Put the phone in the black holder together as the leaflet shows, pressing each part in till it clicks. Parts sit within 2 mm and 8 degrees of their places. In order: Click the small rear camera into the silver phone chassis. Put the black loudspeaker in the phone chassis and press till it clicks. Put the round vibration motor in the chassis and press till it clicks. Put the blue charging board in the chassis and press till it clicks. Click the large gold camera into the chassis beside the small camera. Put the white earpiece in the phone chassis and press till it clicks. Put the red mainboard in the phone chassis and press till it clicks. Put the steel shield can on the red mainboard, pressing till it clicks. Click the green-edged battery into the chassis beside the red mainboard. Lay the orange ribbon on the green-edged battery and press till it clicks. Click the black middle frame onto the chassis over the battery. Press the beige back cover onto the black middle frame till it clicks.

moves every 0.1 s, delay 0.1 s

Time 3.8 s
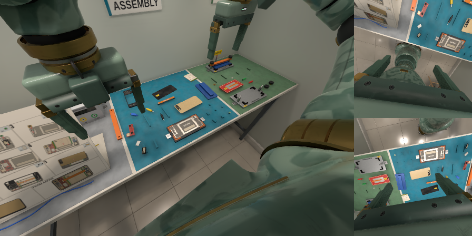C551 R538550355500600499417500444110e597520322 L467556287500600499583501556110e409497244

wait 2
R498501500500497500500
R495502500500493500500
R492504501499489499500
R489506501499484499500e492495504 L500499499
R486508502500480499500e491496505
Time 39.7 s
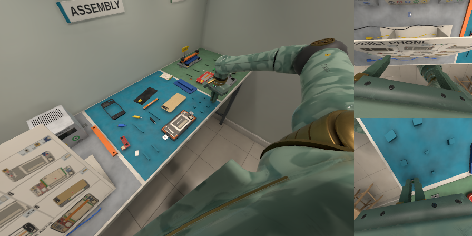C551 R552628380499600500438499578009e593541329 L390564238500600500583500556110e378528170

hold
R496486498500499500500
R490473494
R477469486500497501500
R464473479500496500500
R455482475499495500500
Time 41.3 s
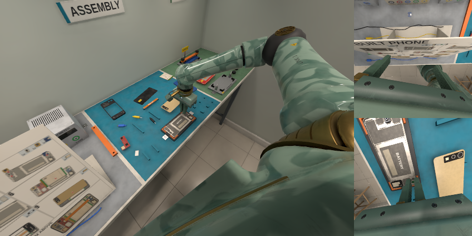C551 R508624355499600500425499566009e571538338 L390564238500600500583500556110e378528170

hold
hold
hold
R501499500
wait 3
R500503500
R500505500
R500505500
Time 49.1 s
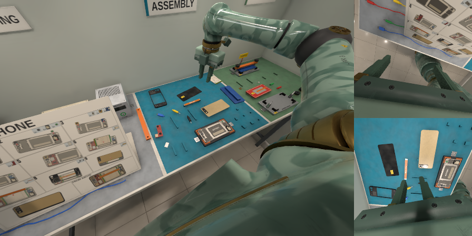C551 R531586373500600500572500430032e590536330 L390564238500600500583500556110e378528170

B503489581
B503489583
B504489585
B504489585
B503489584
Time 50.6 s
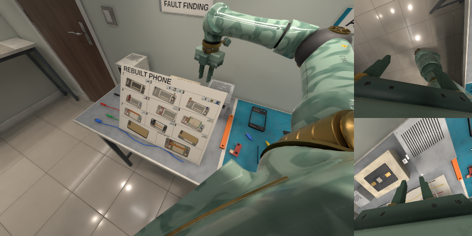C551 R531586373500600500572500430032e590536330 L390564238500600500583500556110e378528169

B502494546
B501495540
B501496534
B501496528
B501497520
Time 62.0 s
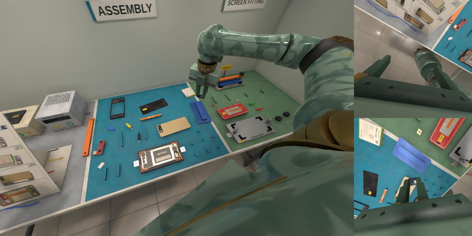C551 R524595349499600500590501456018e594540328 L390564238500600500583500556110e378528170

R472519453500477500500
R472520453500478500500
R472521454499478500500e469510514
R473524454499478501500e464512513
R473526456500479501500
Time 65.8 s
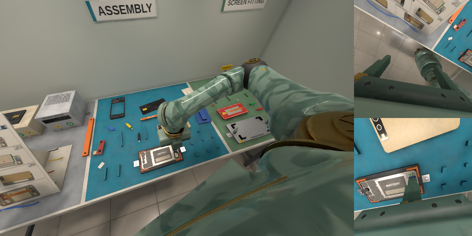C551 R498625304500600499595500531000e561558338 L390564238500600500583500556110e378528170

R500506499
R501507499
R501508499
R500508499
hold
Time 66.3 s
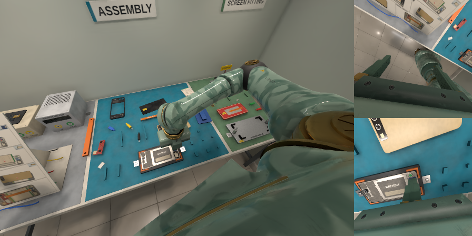C551 R498626304500600499595500531000e560559338 L390564239500600500583500556110e378528170

hold
hold
R502495501
R505482504499500501510
R515472518500500501508
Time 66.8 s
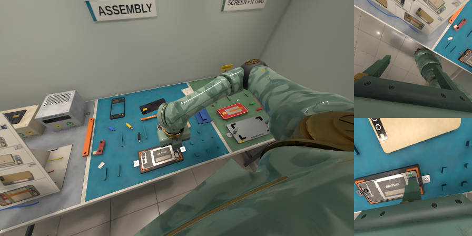C551 R498624304500600499595500531000e561558338 L390564238500600500583500556110e379528170

R526471532500500500508
R534478541500500500500
R537485545500500500505
R538491546
R538495547501500500505
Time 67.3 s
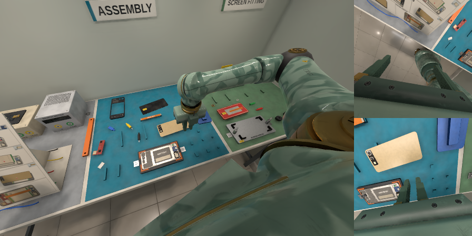C551 R513613324499600499595501532016e582549334 L390564238500600500583500556110e378528170

R538498547
R538500547501500499506
R537503546
R537505546
R537509546
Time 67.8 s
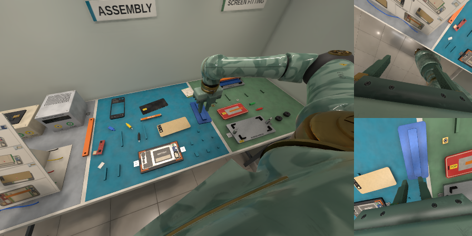C551 R533613349499600499595501532027e599546324 L390564238500600500583500556110e378528170

R537513545
R534519542
R528523536
R518525523
R509522512
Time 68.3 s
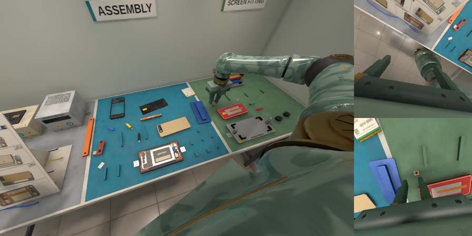C551 R551622371499600499595501531027e601548322 L390564238500600500583500556110e378528170

R503513504
hold
hold
hold
R499500500
R499501499
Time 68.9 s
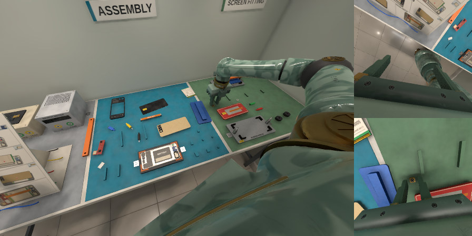C551 R552627373499600500595501532027e600549323 L390564238500600500583500556110e378528170

R499502499500499500500
R499503499
R499503499500499500500
R500504499500499500500
R500505499
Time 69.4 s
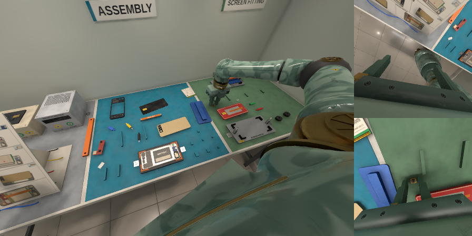C551 R551628373499600500594501533027e599550324 L390564238500600500583500556110e378528170

R500505500
R500505500
R500505500e498498502
R500500500
hold
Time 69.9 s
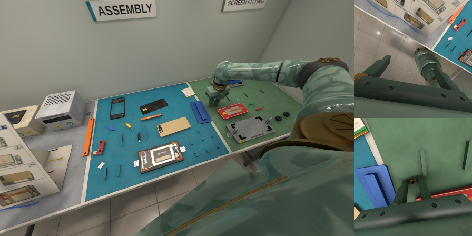C551 R551630373499600500594501533027e599550324 L390564238500600500583500556110e378528170

hold
hold
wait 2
R500498499
hold
R500498500
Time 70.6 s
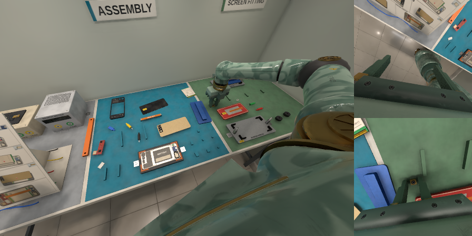C551 R551630373499600500594501533027e599550324 L390564238500600500583500556110e378528170

R500499500500500500473
R500499500
hold
hold
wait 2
R496486496
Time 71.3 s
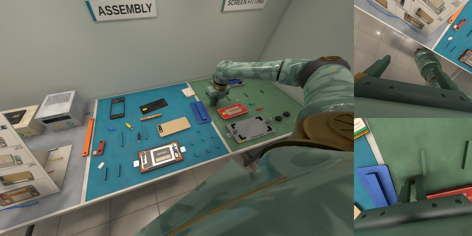C551 R551630373499600500594501533014e599549324 L390564238500600500583500556110e378528170

R490472491
R477467480
R463470468
R455477462
R451483459
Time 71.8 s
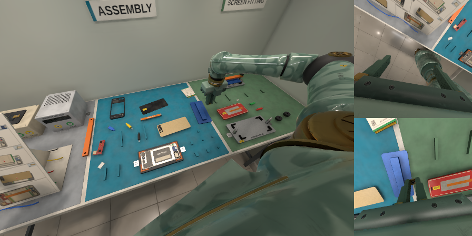C551 R539616363500600501594500533014e600547324 L390564238500600500583500556110e378528170

R450488457
R450491457499501501500
R449494457
R449496457
R450499456
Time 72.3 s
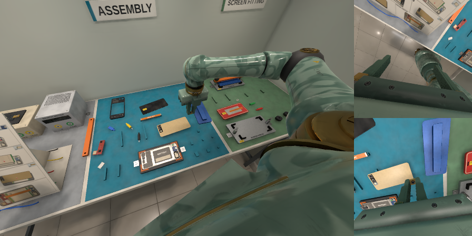C551 R513611339499600500595501532014e587548332 L390564238500600500583500556110e378528170

R450500456
R450502457
R450504457
R450507457
R451510458
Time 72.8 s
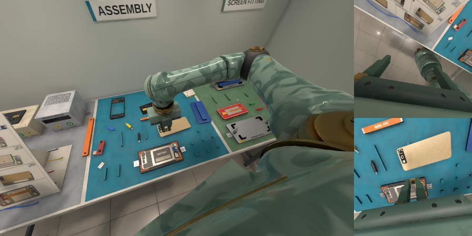C551 R486612316500600500595500533014e558550340 L390564238500600500583500556110e378528170

R453515460500501501500
R458519464
R470522475
R484521486
R494513495
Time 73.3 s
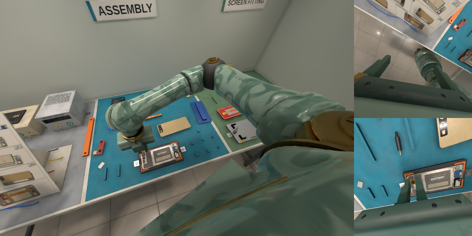C551 R466621298500600500595500532014e528556335 L390564238500600500583500556110e379528170

hold
R500501500
R500500500
hold
hold
R501502501
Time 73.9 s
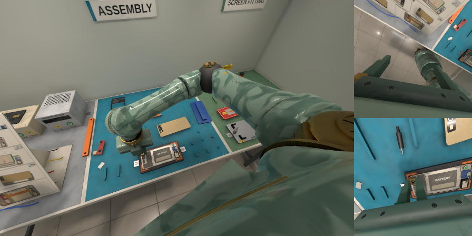C551 R465624297499600499595501532014e527559334 L390564238500600500583500556110e378528170

R501504501499500499500
R501505500
R501504500
R501504500
R500504500
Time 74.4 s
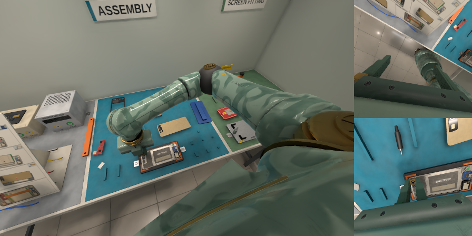C551 R465625297500600499595500532014e527560334 L390564238500600500583500556110e378528170

R500504500
R500506500
R501508500
R501510500
hold
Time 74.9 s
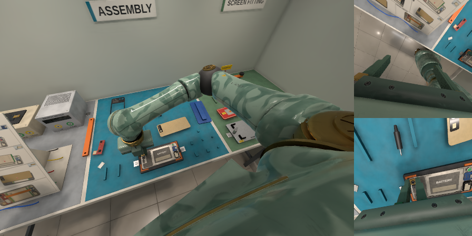C551 R465627298500600499595500532014e527561334 L390564238500600500583500556110e378528170

hold
R500504500
R501500500
R501499500
R500499500500500500510
R500499500500500500508
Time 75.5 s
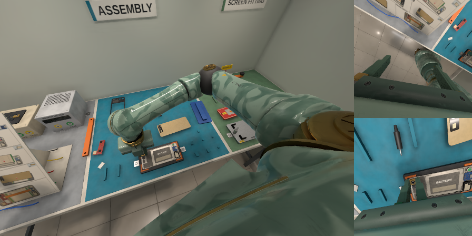C551 R465626297500600498595500532014e527560334 L390564238500600500583500556110e379528170

hold
hold
hold
hold
R505486502500502500500
R512474507500504500500
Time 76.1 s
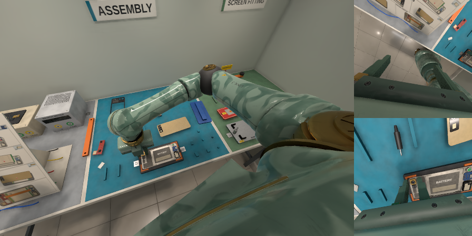C551 R465626297500600498595500532022e527560334 L390564238500600500583500556110e378528170

R527471518501507500500
R542474528500511500500
R550479534500514500500
R553485535500515500500
R554489535500515499500
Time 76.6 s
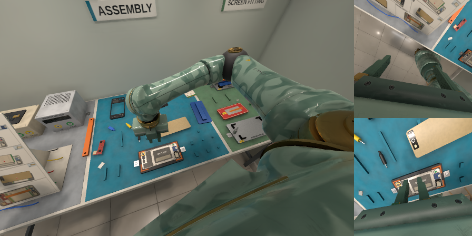C551 R481613309499600499599501516022e546550340 L390564238500600500583500556110e378528170

R554492536500515499500
R555494537500515499500
R555496536500515499500
R555497536500515499500
R555498536500515499500
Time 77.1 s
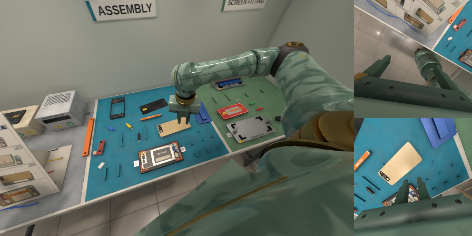C551 R509609328499600499599501488022e581545334 L390564238500600500583500556110e378528170

R556500537500515500500
R555501537501515500500
R555501536501515499500
R555503536500515499500
R554504536500515499500
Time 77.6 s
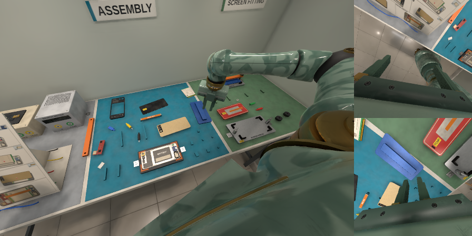C551 R538609348499600500592501461022e604543320 L390564238500600500583500556110e378528170

R554505536500515500500
R554507536501515500500
R554509536501515499500
R553512535501515499500
R552515535501515500500
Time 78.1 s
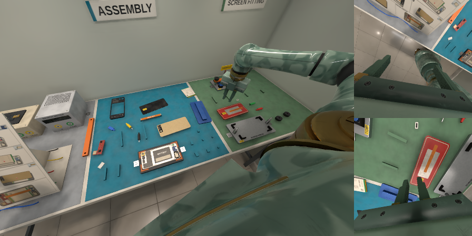C551 R567612368499600499578500437022e611543313 L390564238500600500583500556110e378528170

R549520533500514500500
R542524529500512499500
R529526520501508499500
R516523511501504499500
R506514505
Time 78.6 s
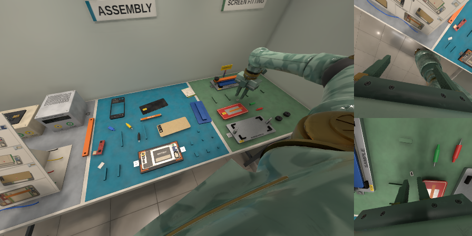C551 R590623384499600499561500421022e607546317 L390564238500600500583500556110e378528170

hold
R499500500501500500500
hold
hold
R500500500
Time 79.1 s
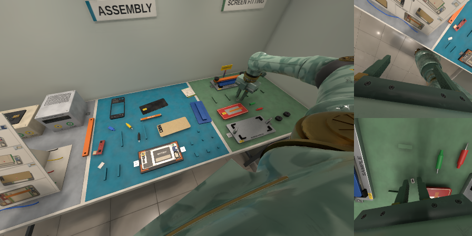C551 R592627386499600500560501420022e606547319 L390564238500600500583500556110e378528170

hold
R499501500
R498503499
R498504499500501500500
R498504500
R499504500
